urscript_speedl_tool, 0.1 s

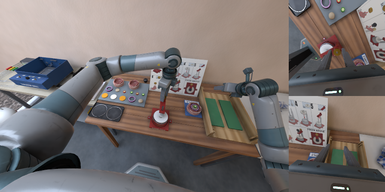R 511 475 468, 14 71 69, 98 0 -20, 60. L 122 481 405, 1 100 0, 54 0 84, 42. Base. Camera 666, 0 76 65, 100 0 0

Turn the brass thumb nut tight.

speedl(in_tool([0.000, 0.000, 0.000, 0.00, 0.00, 0.00]), a=5) # right
rq_move(135) # right
speedl(in_tool([0.000, 0.000, 0.000, 0.00, 0.00, 0.00]), a=5) # left
rq_move(171) # left
set_base([0.000, 0.000, 0.00])
